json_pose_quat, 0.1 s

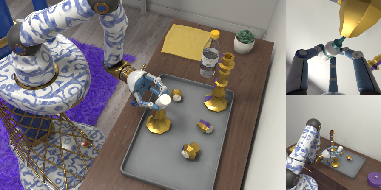R 526 183 974, 99 -6 9, 5 98 18, 34, tips 0 -36 149, 16 10 146, -18 9 148. Base. Camera 939 -371 1835, -42 47 -77, 74 67 0
{"arm": {"position": [0.526, 0.183, 0.974], "rotation": [0.737, 0.084, 0.669, 0.044], "gripper": 0.034, "thumb": [0.000, -0.036, 0.149], "index": [0.016, 0.010, 0.146], "middle": [-0.018, 0.009, 0.148]}, "base": [0.000, 0.000, 0.000]}

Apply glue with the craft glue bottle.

{"arm": {"position": [0.530, 0.179, 0.973], "gripper": 0.019, "thumb": [0.000, -0.026, 0.147], "index": [0.015, 0.003, 0.145], "middle": [-0.017, 0.006, 0.147]}}
